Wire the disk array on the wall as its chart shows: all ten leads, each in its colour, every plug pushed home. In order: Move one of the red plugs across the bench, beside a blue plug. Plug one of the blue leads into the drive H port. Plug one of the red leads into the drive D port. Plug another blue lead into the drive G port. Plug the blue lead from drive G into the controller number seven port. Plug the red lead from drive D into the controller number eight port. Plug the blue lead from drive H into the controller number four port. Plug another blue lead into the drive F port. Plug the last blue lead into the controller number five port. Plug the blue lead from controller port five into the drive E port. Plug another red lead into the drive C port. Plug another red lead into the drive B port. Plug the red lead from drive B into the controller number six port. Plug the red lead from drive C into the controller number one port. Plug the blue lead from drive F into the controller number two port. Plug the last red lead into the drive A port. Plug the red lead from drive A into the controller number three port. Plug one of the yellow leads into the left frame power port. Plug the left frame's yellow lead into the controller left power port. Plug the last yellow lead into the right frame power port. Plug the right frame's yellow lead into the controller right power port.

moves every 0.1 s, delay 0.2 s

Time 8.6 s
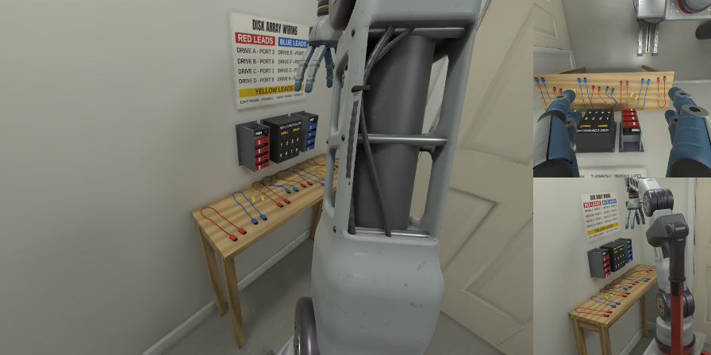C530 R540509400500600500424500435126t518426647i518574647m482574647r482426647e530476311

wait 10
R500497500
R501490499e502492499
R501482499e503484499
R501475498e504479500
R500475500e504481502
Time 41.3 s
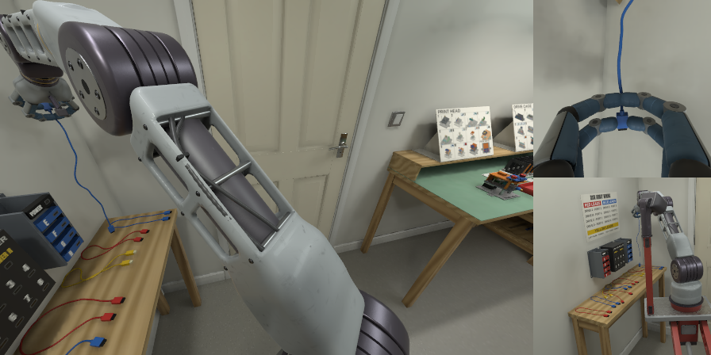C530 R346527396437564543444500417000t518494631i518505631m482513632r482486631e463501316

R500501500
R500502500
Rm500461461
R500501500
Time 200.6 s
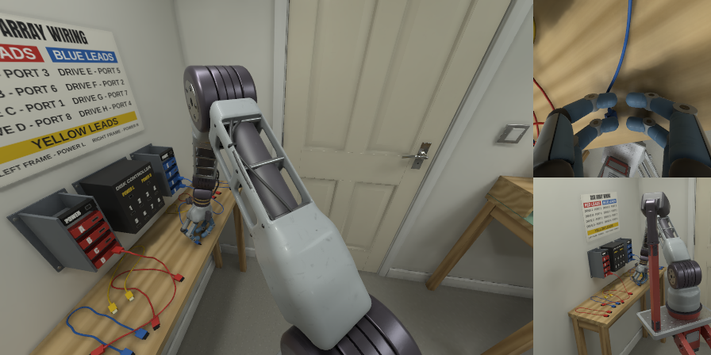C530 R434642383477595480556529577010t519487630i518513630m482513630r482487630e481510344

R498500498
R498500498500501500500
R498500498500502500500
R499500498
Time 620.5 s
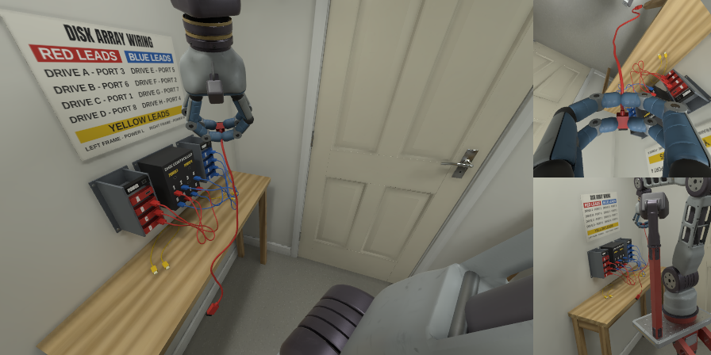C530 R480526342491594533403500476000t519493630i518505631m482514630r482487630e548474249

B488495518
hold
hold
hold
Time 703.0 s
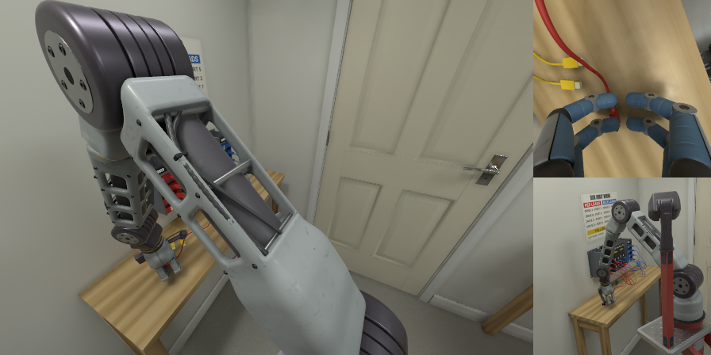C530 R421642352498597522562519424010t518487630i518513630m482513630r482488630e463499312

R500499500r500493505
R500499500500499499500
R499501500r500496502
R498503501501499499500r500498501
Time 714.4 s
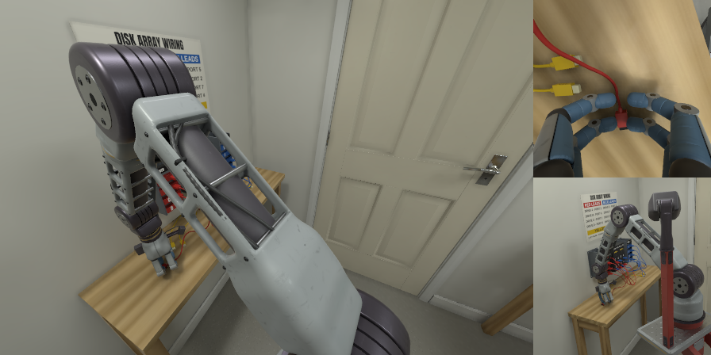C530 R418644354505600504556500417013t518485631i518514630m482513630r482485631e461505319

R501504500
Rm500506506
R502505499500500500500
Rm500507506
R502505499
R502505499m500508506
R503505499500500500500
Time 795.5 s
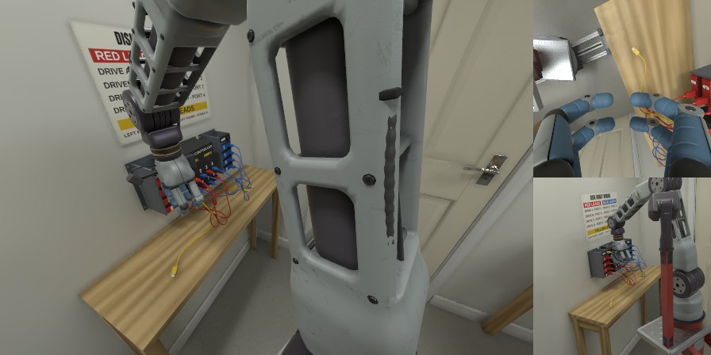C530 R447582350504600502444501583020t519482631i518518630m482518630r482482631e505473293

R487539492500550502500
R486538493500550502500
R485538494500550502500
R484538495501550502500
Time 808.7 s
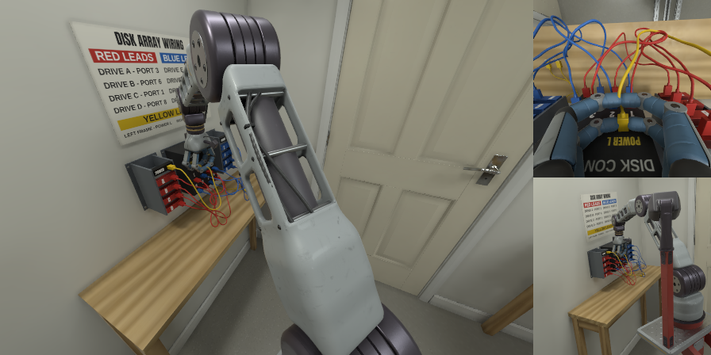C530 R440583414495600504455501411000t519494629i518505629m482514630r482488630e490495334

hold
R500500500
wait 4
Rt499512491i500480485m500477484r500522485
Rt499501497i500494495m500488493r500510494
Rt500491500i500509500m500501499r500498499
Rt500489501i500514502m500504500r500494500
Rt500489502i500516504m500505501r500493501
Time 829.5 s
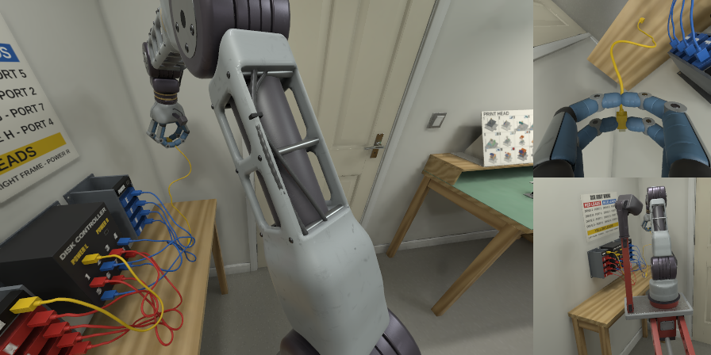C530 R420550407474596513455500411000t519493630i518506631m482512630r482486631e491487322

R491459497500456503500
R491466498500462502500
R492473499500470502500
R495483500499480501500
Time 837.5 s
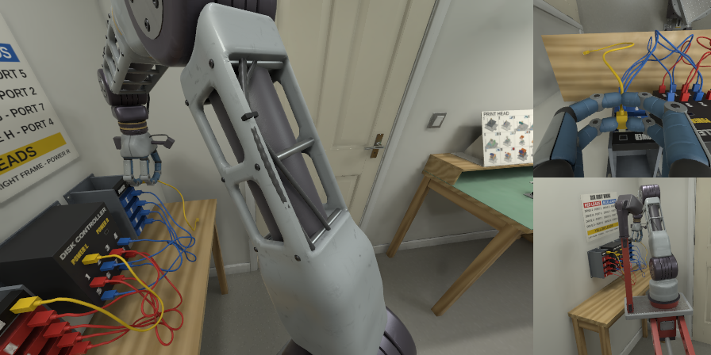C530 R415571370493600496514497401000t519493630i518506632m482512630r482486631e486484310

R500500500
hold
hold
hold
R499500500
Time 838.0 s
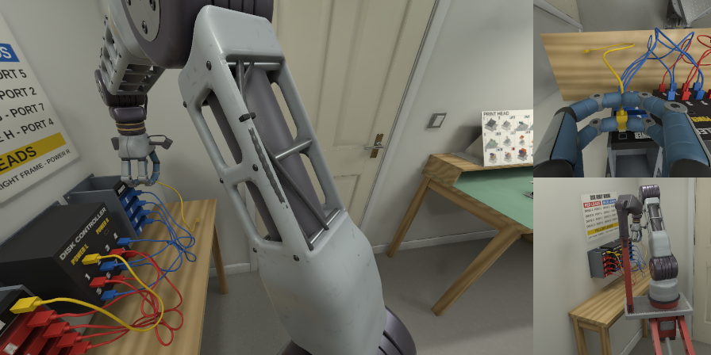C530 R414571370493600496514497401000t519493630i518506632m482512630r482486631e486484310

R496499499
R494499499
R495499499
R496500499
R496500499
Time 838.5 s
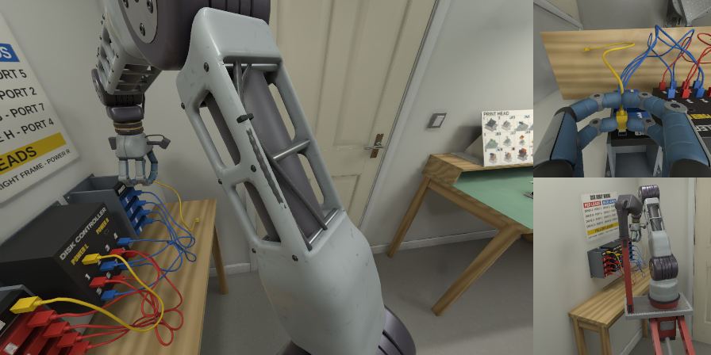C530 R413571370493600496514497401000t519493630i518506632m482512630r482486631e485485311

R496500499
R496500499
R496500499
R495500499r500528479
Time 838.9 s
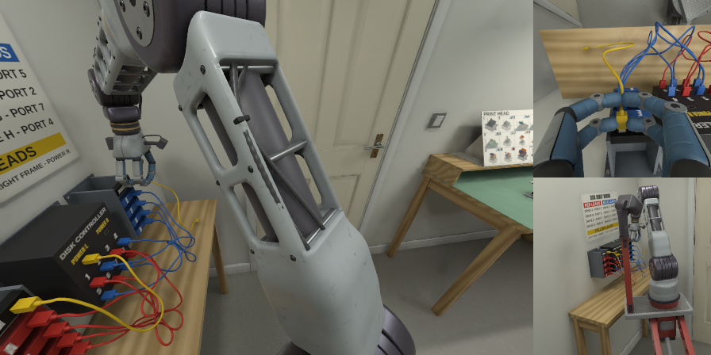C530 R411571369493600496514497401000t519493631i518506632m482512630r482486631e484485311

R494500499
R493500499
R491500499
R490500499
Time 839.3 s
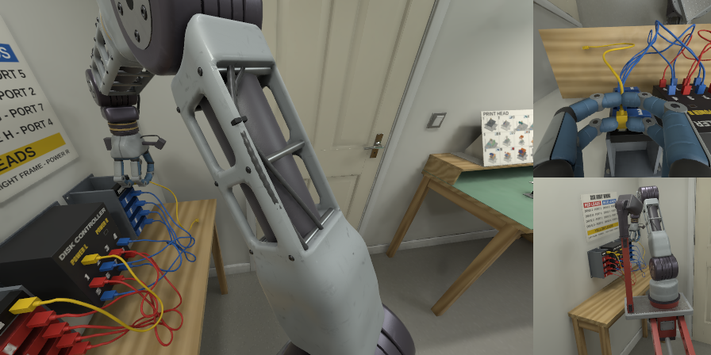C530 R410571369493600496514497401000t519493631i518506632m482512630r482487631e483486311

hold
hold
R497500499
R498500499
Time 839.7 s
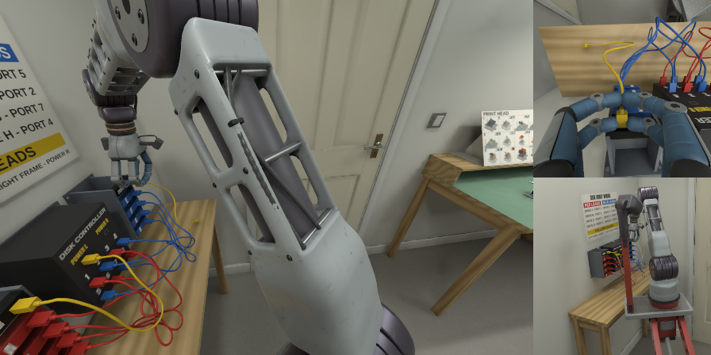C530 R409571369493600496514497401000t519493630i518506632m482512630r482487631e482486311

hold
R498500499
hold
hold
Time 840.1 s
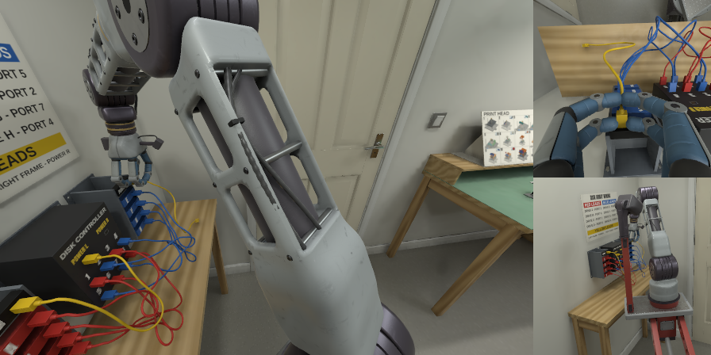C530 R409571369493600496514497401000t519493630i518506632m482512630r482487631e482486311

hold
hold
hold
R500500500
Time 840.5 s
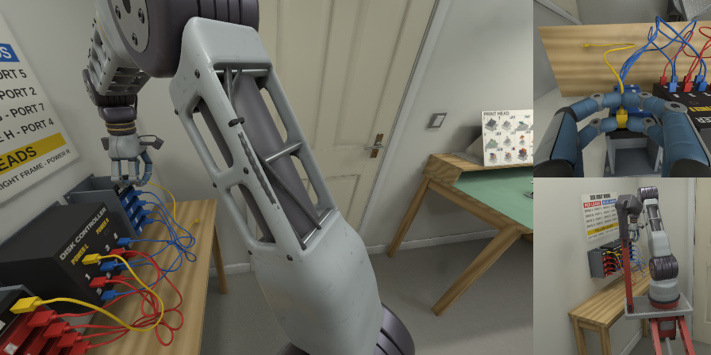C530 R409571369493600496514497401000t519493630i518506632m482512630r482487631e482486311

hold
hold
hold
Ri500474478m500474482r500527480
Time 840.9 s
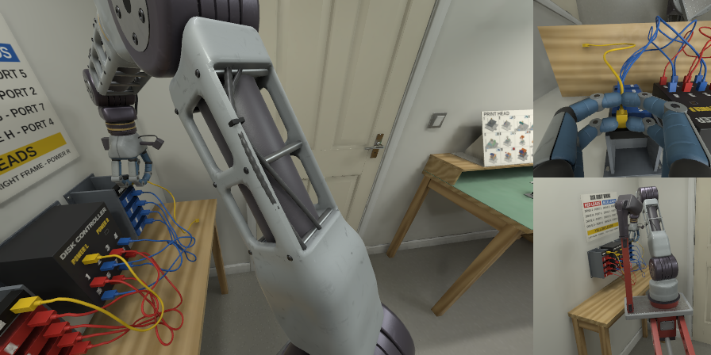C530 R409571369493600496514497401000t519493630i518506632m482512630r482487631e483486311

Rt499509492i500484486m500482488r500519487
Rt499497498i500501496m500496497r500505496
Rt500489500i500512499m500505500r500496499
Rt500488502i500513500m500506501r500495500
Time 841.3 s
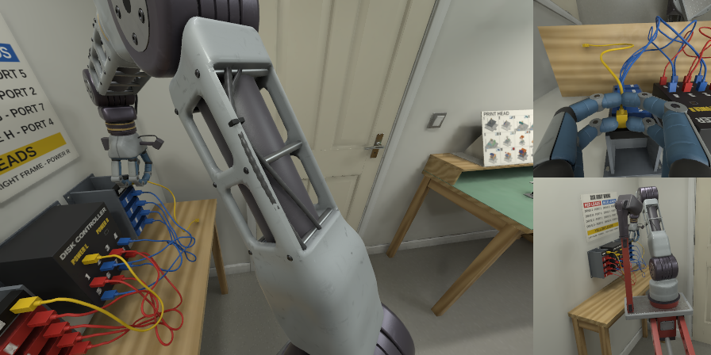C530 R409571369493600496514497401000t518493629i518506631m482512630r482486631e482486311

Rt500491502i500512501m500506501r500495500
Rt500497501i500505501m500503501
Rt500501500i500501500m500501500r500499500
Rt500501500i500499500r500501500
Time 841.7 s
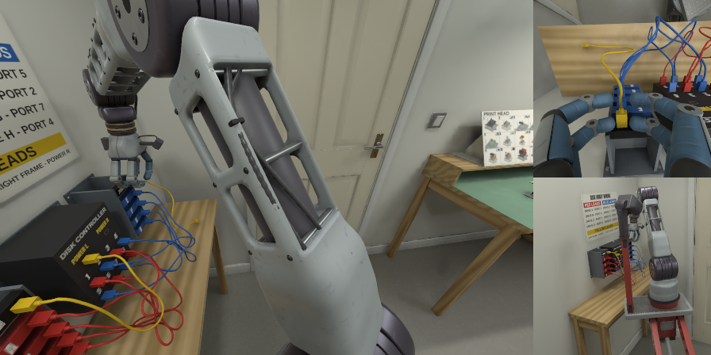C530 R409571369493600496514497401022t518481631i518519631m482518631r482481630e482486311

R500499500
R501497500
R502494500
R503492501
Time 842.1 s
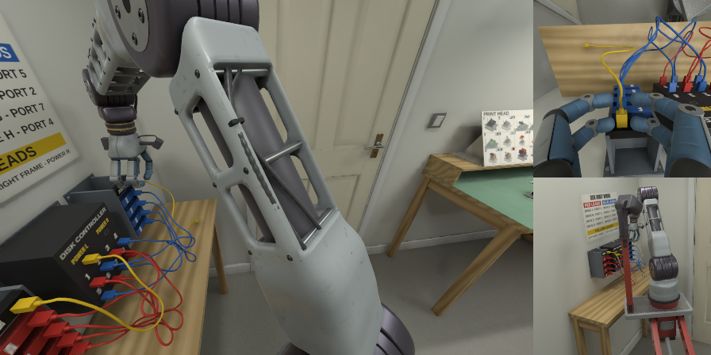C530 R409570369493600496514497401020t518482631i518518631m482518631r482482630e483486311

R504490501
R504489501
R504491500
R503495500
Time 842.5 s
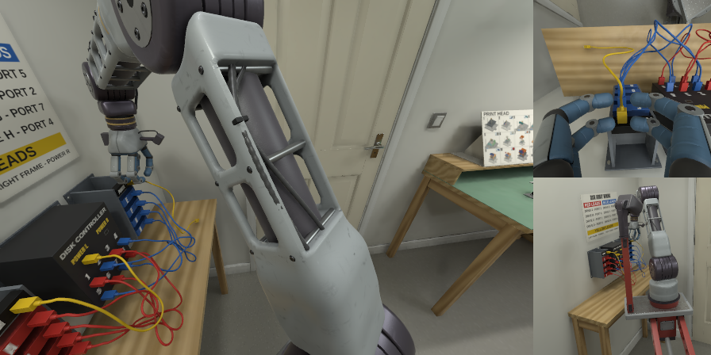C530 R410566370493600496514497401020t518482631i518518631m482518631r482482630e484485310

R502498500
hold
hold
R506498502501501500500
R513495504501502500500
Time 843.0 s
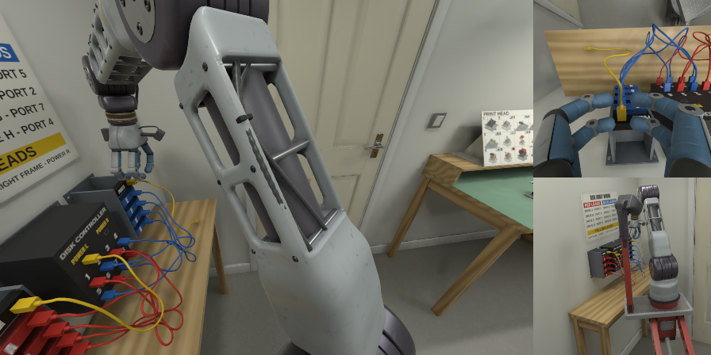C530 R411565370493600496514497401020t518482631i518518631m482518631r482482630e485484310

R524491509501506500500
R534490516502510500500
R543490523502515500500
R546492528501518500500
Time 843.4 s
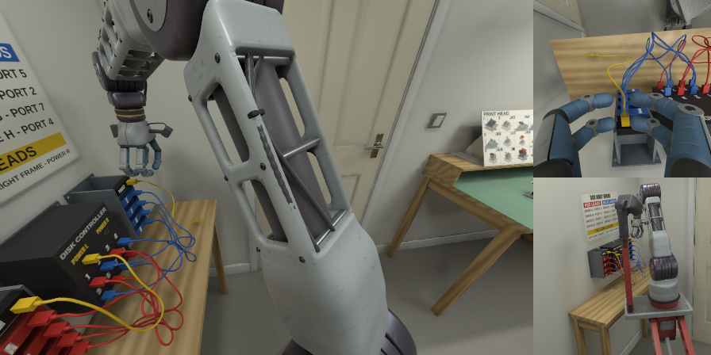C530 R420562373493600499506499400020t518482631i518518631m482518631r482482630e491481309

R544500531500521499500
R538508532500522498500
R528521534499524498500
R519531534499524498500
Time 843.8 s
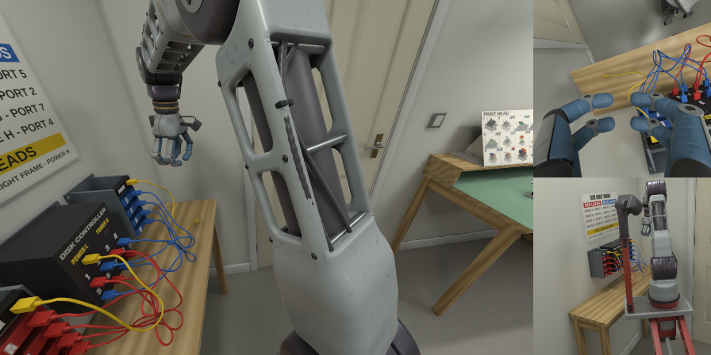C530 R440563387494600501474500404020t518482631i518518631m482518631r482482630e498480311

R512541534499525497500
R508544533499525496500
R502548532498526496500
R497549528498526496500
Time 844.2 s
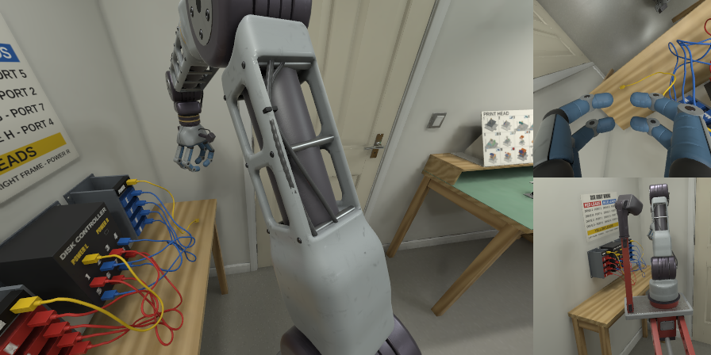C530 R444577399498600501445499417020t518482631i518518631m482518631r482482630e494487323

R491552522497525497500
R486553518496525497500
R483555515496526497500
R480555514495526497500
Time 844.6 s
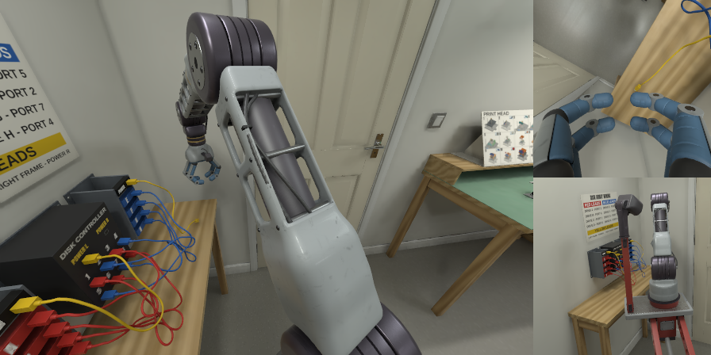C530 R442598409502600495419499442020t518482631i518518631m482518631r482482630e486500337

R478555512495524498500
R477555510495521498500
R478549506496517499500
R479542504497513499500
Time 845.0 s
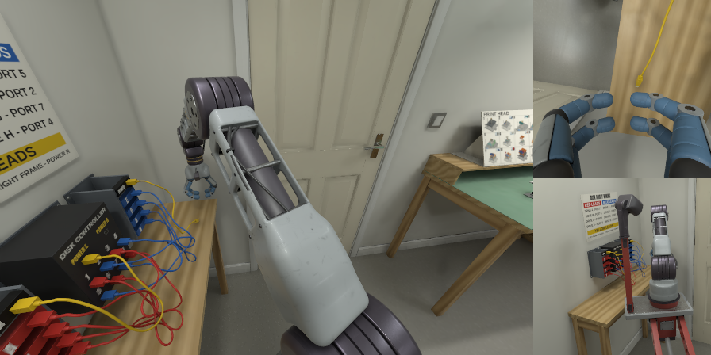C530 R433621414504599487404500473020t518482631i518518631m482518631r482482630e477520350

R484530501498508500500
R489519500499505500500
R496508500
hold
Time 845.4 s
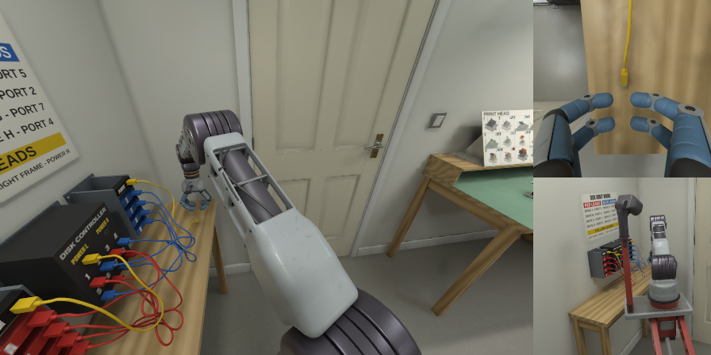C530 R426634415503598483401500487020t518482631i518518631m482518631r482482630e472532354

hold
hold
hold
hold
R501500497496500500500t500502500i500498500m500498500r500501500
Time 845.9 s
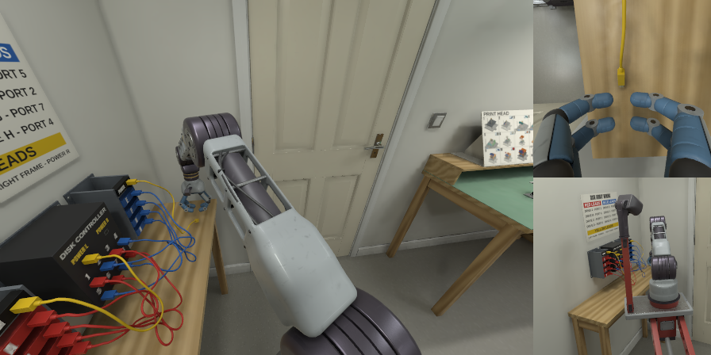C530 R426635415502598483401500487020t518482631i518518631m482518631r482482630e472533354

R503501492492500499500t500505500i500495500m500495500r500505500
R507502486487500499500
R509502481482500498500t500504500i500496500m500496500r500504500
R510503480480501498500t500503498i500493497m500493497r500506497
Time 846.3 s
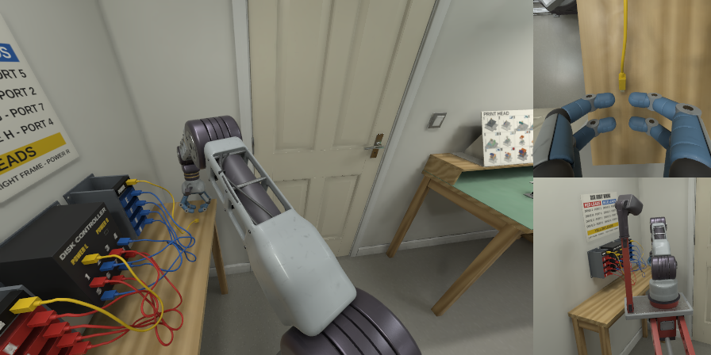C530 R427635411503596473401500487013t518486631i518514631m482515631r482486630e472536356

R508504481482501498500t500499500i500499500m500499500r500501500
R506505485489500498500t500501499i500497499m500497499r500503499
R503507489495500499500t500500501i500502502m500502502r500499502
R501506492501500500500i500501501m500501501r500499501
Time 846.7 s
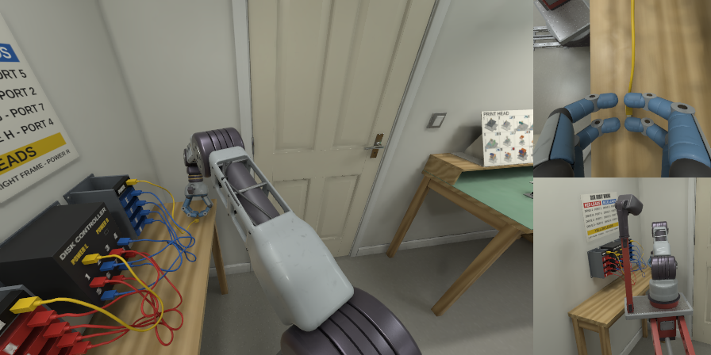C530 R431636403505587452401500488007t518487630i518511630m482511630r482489629e472544360

R501505494506500501500
R501504493511500501500i500501500
R501504493513500502500
R501504493514500502500
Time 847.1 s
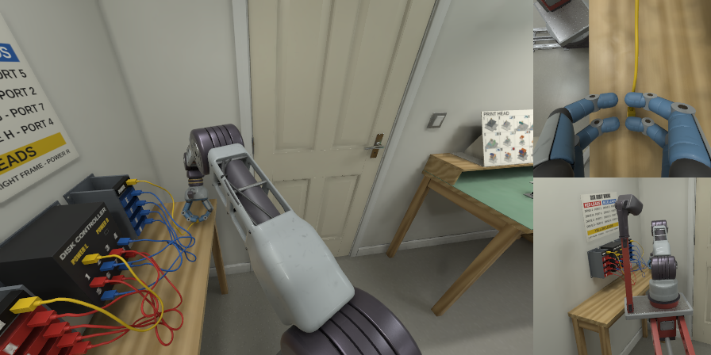C530 R431639400505591458401500488008t518488631i518512631m482512631r482488630e472537357

R501504495515500502500
R501504495514500502500
R500504495513500502500
R500504496509500501500
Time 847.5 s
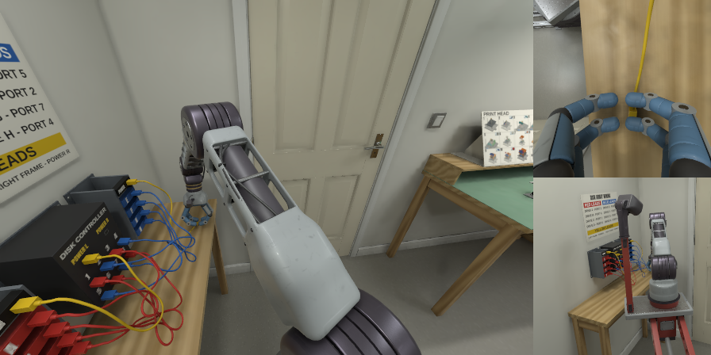C530 R431641399502597477401499488008t518488631i518512631m482511630r482488630e473524350

R500503498506500500500m500501501
Rm500502501
hold
Rm500502502
